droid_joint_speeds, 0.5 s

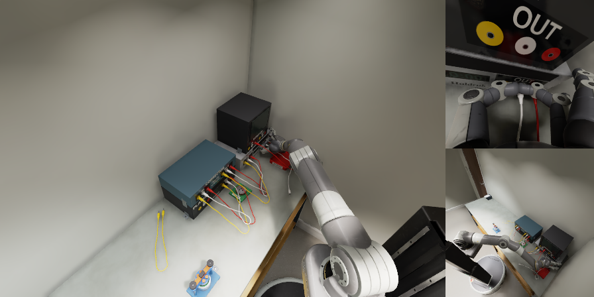R joints 74 86 -30 49 107 52 -61, 262 -887 52, 58 -64 -50, -54 -76 35, 0, tips 0 -12 155, 30 108 169, 0 5 157, -30 101 173. Torso joints 822. Base. Camera 379 271 1017, 10 -74 -67, -99 -13 -1

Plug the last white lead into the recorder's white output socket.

[0.01, 0.05, -0.01, -0.07, -0.02, -0.03, 0.06, 1.00, 0.000, -0.007, 0.003, 0.000, 0.007, -0.005, 0.000, 0.011, 0.006, 0.000, 0.008, -0.003, 0.000, 0.000, 0.000, 0.000]
